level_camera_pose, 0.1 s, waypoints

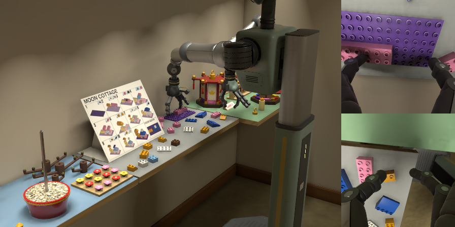R 334 750 2376, 4 100 -2, 91 -5 -40, 37, tips 0 -29 145, 23 102 130, 0 27 146, -23 102 130. L 23 780 2392, 1 100 2, -58 2 -81, 102, tips 0 60 145, 23 -103 129, 0 -59 146, -23 -103 129. Base. Camera 1603, 0 32 95, 100 0 0
R583687844504600498591495460037t500500500i500500500m500500500r500500500 L506695848501600502442502419102t500500500i500500500m500500500r500500500 B500500500

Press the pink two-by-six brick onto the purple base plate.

R583688845505600498591495459037i500501499r500501499 L506700847500600501442501419102t500499499m500501501
